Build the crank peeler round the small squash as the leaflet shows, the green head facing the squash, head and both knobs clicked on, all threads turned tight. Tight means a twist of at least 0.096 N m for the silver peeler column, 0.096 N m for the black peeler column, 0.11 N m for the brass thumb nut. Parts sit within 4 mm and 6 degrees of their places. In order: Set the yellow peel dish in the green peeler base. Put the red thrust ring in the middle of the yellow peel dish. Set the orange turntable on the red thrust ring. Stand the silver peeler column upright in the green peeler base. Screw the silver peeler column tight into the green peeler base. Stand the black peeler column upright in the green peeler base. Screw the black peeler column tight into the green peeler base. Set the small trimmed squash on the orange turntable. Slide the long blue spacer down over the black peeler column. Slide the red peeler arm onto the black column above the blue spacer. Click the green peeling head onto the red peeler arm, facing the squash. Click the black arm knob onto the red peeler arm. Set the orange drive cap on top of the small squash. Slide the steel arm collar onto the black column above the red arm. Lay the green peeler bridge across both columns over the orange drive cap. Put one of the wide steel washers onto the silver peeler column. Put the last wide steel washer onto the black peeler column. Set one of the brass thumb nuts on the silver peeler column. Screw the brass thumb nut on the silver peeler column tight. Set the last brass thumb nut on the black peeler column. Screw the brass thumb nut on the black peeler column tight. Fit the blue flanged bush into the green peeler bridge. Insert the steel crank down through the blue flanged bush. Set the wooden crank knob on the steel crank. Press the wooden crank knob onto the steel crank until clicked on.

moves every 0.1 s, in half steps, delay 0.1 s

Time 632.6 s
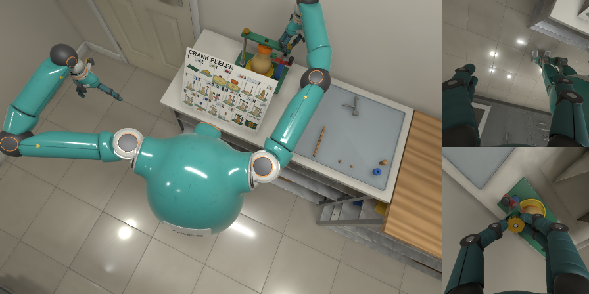C573 R571721434500600500410500456020t500480645i512516646m488518646e574675361 L377716368500600500599500485126t500575645i512426647m488426647e341678307

hold
R498500502500504500500
R498500502500510500500
R498500502500512500500
R498500502500510500500
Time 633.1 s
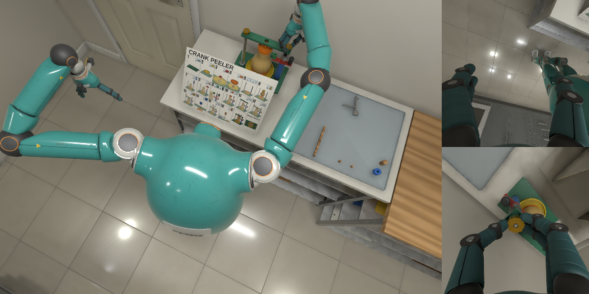C573 R571721434500600500408500460020t500480645i512516646m488518646e574675361 L377716368500600500599500485126t500575645i512426647m488426647e341678307

R498500502500510500500
R498500502500512500500
R498500502502512500500
R498500502502512500500
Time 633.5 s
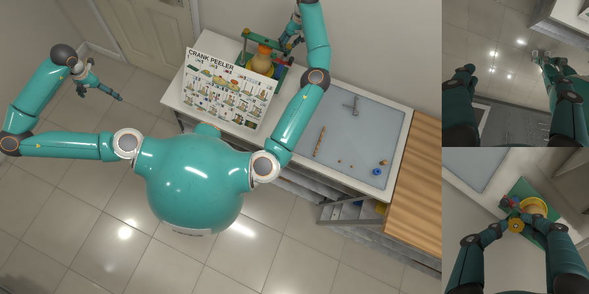C573 R571721434500600500405500467020t500480645i512516646m488518646e574675361 L377716368500600500599500485126t500575645i512426647m488426647e341678307

R498500502500514500500
R498500504500514500500
R498500504500510500500
R498500504500506500500
